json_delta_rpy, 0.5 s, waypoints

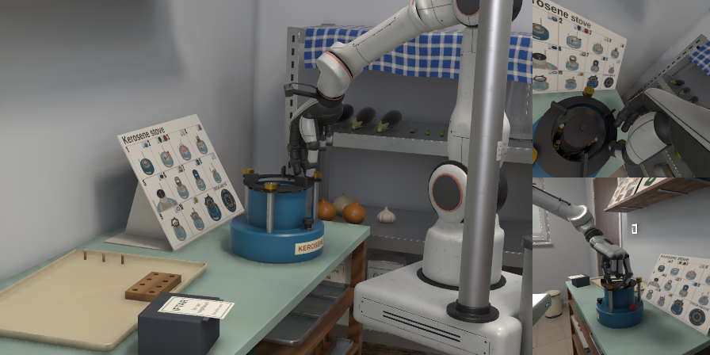R 553 -92 190, -1 0 -100, 88 -47 -1, 31, tips 24 40 177, 34 92 178, 9 92 178, -14 58 93, -30 55 84. Base. Camera -789 1433 607, 68 -70 -21, -72 -70 2

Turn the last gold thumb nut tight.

{"arm": {"position": {"x": 17.6, "y": -12.9, "z": -0.3}, "rotation": {"roll": 0.0, "pitch": -0.2, "yaw": 0.0}, "grip": 0.18, "thumb": {"thumb_x": -2.6, "thumb_y": 6.2, "thumb_z": -1.0}, "index": {"index_x": 0.0, "index_y": -0.8, "index_z": 0.2}, "middle": {"middle_x": 0.0, "middle_y": 0.1, "middle_z": 0.0}, "ring": {"ring_x": -0.1, "ring_y": 0.0, "ring_z": 0.1}, "little": {"little_x": 0.3, "little_y": 0.1, "little_z": 0.0}}, "base": {"forward": 0.2, "left": -0.1, "turn_left": 0.0}}
